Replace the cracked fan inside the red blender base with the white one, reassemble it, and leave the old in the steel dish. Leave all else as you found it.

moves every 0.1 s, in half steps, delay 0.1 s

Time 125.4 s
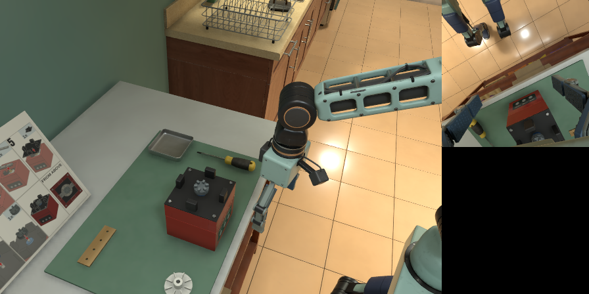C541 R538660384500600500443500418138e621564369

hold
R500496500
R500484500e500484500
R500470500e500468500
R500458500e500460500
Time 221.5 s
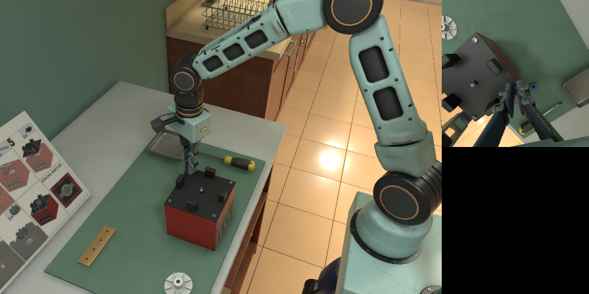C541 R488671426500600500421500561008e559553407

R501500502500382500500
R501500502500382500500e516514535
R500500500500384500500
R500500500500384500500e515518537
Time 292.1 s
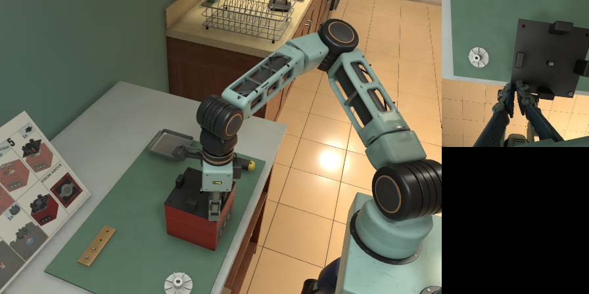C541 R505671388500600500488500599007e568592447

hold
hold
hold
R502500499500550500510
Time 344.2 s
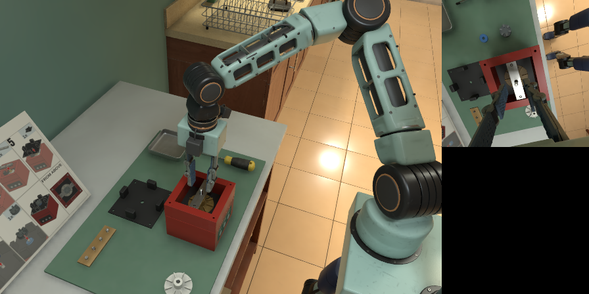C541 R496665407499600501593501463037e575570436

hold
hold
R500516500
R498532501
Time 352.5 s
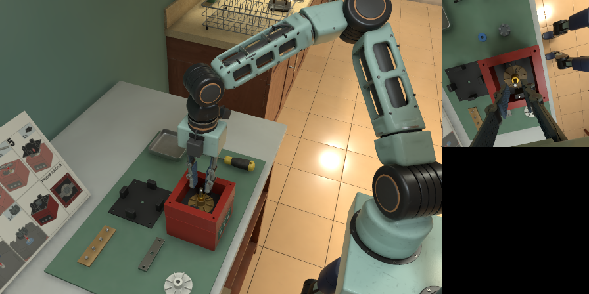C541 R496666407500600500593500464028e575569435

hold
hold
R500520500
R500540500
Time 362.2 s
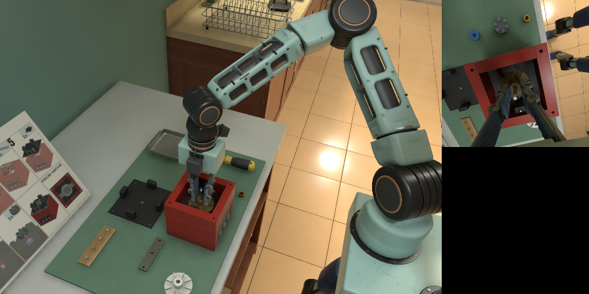C541 R496678407500600500593500463021e570572437

R501438502e520480490
R498440505e519484495
R494446517e516488496
R481464555e507504506
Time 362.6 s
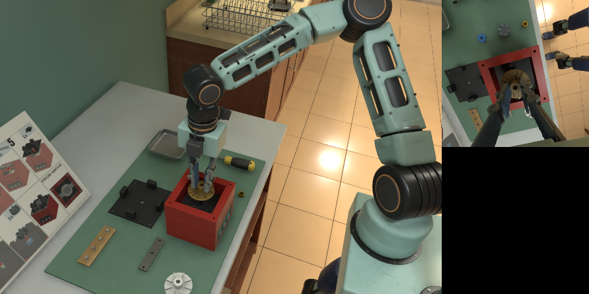C541 R496666407500600500593500463021e575568435

R468486590e497526520
R460508612e487540528
R457522620e479548528
R457532620e473552525
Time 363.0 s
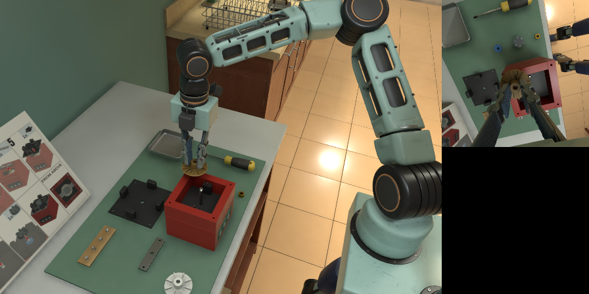C541 R490661425501600499593499463021e574572438

R457538620e468556523
R458544619e463560521
R457550615e457564517
R458556613e451570511
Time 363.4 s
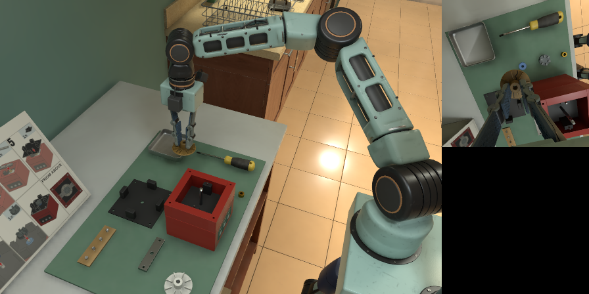C541 R481668451501600498593499463021e567586444

R459560610
R463570603
R466574588
R478564558
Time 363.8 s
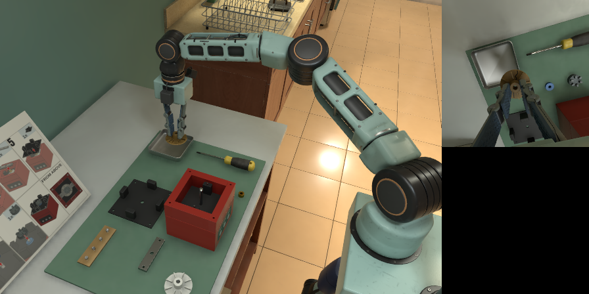C541 R474680472501600498593498463021e553603444

R488546530
R494528513
R495516504
hold
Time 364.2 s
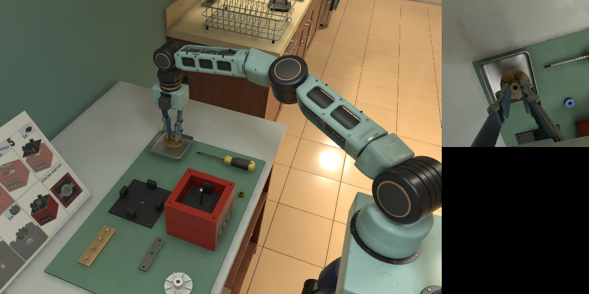C541 R471693484501600499593499463021e546613442

hold
R500500500
hold
R500502500
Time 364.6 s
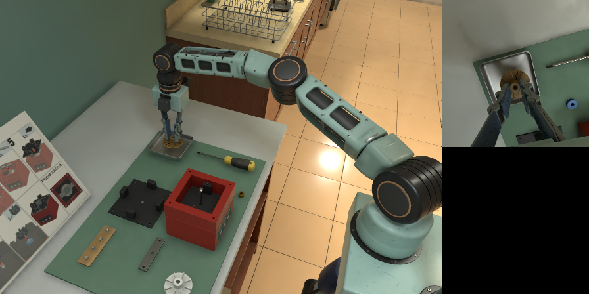C541 R470693484500600500593500463021e546613442

R502514499
R504528499
R504526499
R502514499
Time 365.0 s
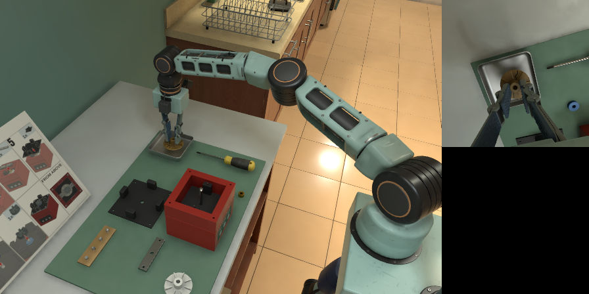C541 R470696484500600500593500463021e546614442

R501504502
R501502502
hold
hold
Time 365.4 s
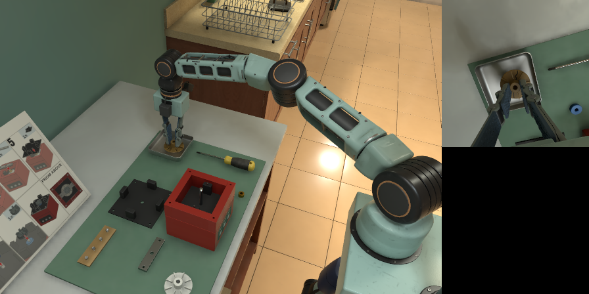C541 R471698484500600500593500463021e547615443

hold
R500502500
R499504498
R499508498
R500510500
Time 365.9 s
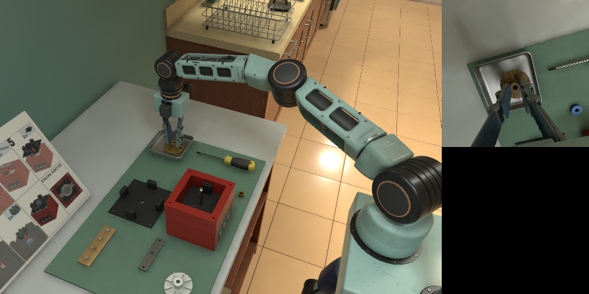C541 R471699483500600500593500463021e547615443

R500508500
R500508500
R500500500
hold
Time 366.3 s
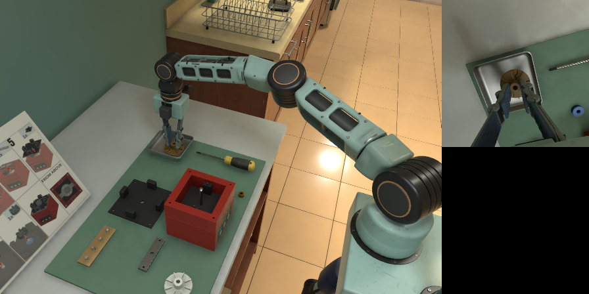C541 R471700483500600500593500463021e547616443

hold
hold
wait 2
R501500502500500500513
hold
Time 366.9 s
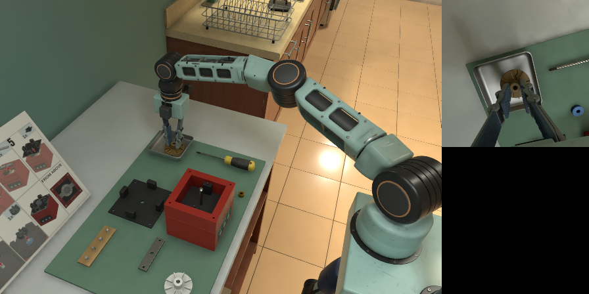C541 R471700483500600500593500463021e547616443

R500500500
hold
hold
hold
R499474498
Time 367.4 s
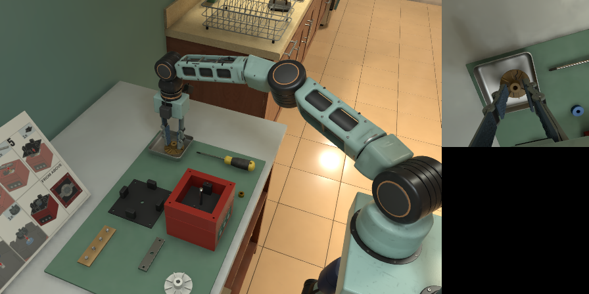C541 R471700484500600500593500463034e547616443

R501444491
R506414466
R509402436
R510408406e548414501
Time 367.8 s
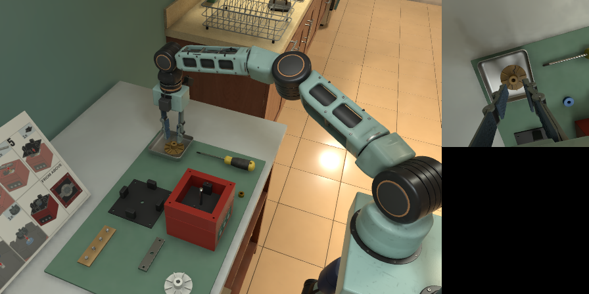C541 R471689480500600500593500463034e549608443

R513426385e546424497
R515442374
R518452369
R518464364
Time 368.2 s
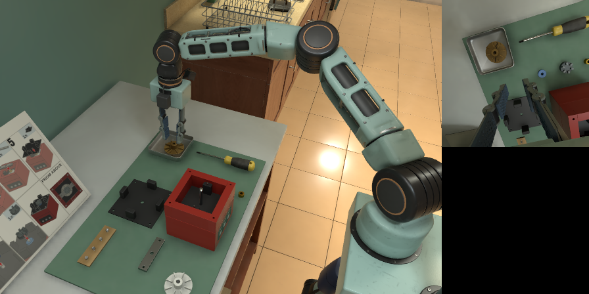C541 R474672457500600501593501463034e559589442

R517472362e512452476
R516480360e503460475
R517488362e495464472
R515496361e488468468
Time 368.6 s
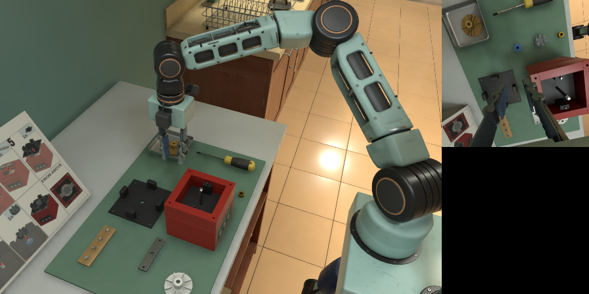C541 R477666427500600501593500463034e562577436

R516504360e478474466
R517514362e471480464
R515522363e462488463
R516536369e453496462
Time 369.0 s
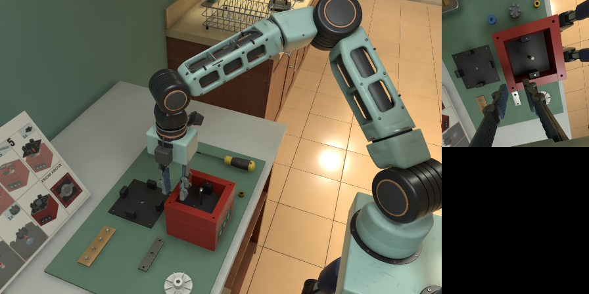C541 R481666397500600501593500463034e558570428

R515552374e444506460
R513572390e438520462
R511588408e434532463
R507582441e448534477
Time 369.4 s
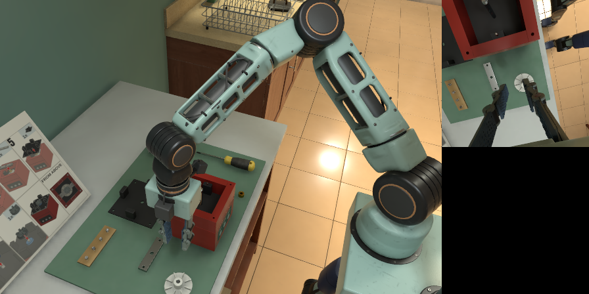C541 R484678370500600501593500463034e546571419

R504566473e464530490
R502542493
R499524498
hold
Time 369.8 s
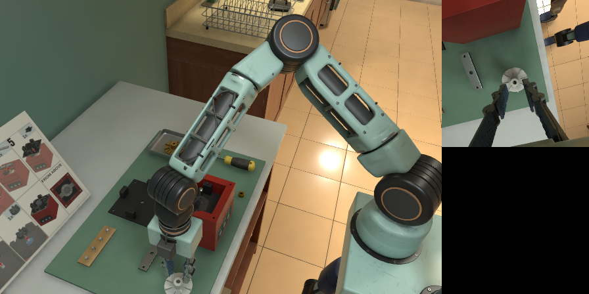C541 R485693361501600500593500463034e536578415

R500502500
hold
hold
R500516500
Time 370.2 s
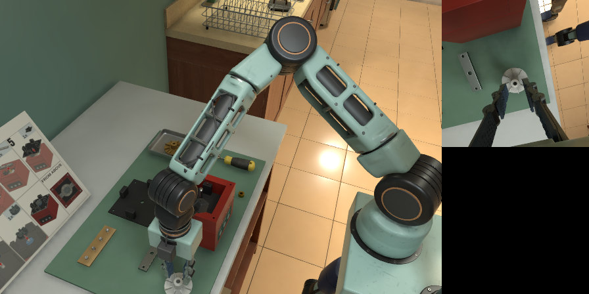C541 R485694361500600500593500463034e536578415

R499530498
R497532499
R498526501
R500518500
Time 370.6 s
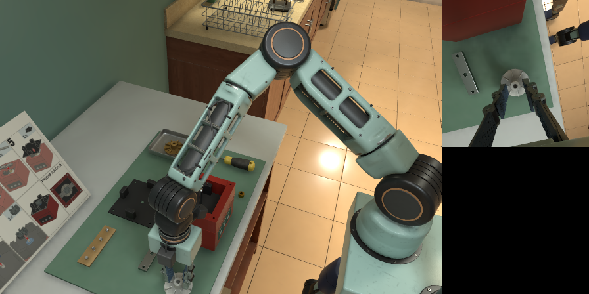C541 R485699361500600500593500463034e534581415

R500510500
hold
hold
R500500500500500500466
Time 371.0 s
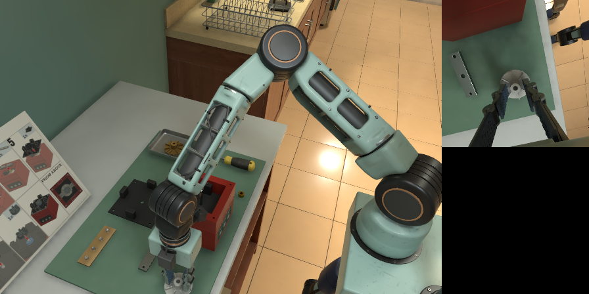C541 R485701361500600500593500463034e533582415

hold
hold
hold
hold
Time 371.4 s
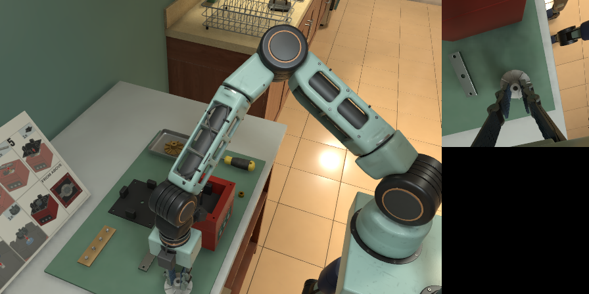C541 R485701361500600500593500463021e533582415

hold
hold
hold
R501470502
R502436506e529468508
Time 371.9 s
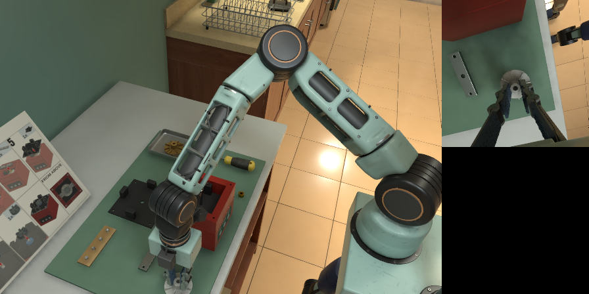C541 R485701361500600500593500463021e533582415

R505402519e550454517
R509382535e568444521
R514380557e581446526
R520390578e588454532
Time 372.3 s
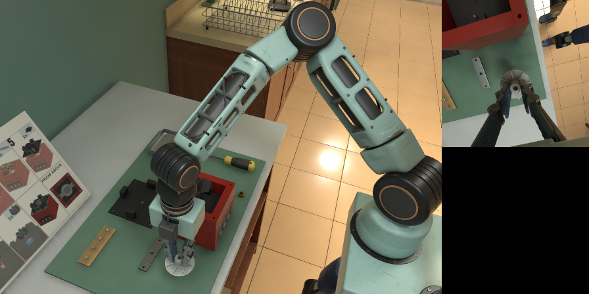C541 R486678367500600500593500463021e544572418

R524410600e592464537
R527432614e591476540
R528460622e582492541
R528482622e573504538
